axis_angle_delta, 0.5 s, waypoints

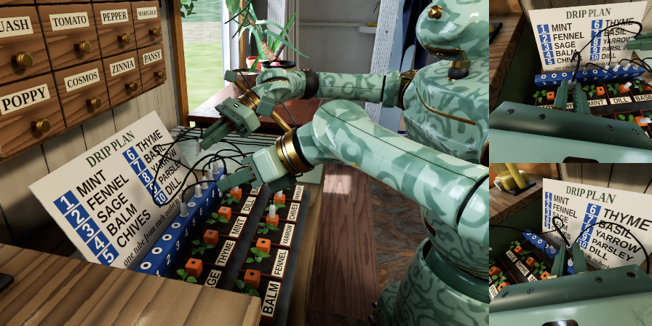R 736 25 164, 77 42 -49, 51 -86 6, 11. L 671 222 169, 79 -27 -55, -45 -87 -22, 12. Base. Camera 631 742 463, 2 -90 -44, -100 -2 -1

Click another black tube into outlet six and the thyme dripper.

right position: -0.3 1.4 -0.9; rotation: -0.29 0.96 0.00 3.7; gripper: 0.0
left position: 0.0 -0.3 -0.9; rotation: -0.29 0.96 0.00 3.7; gripper: 0.0
base: 0.0 0.0 0.0
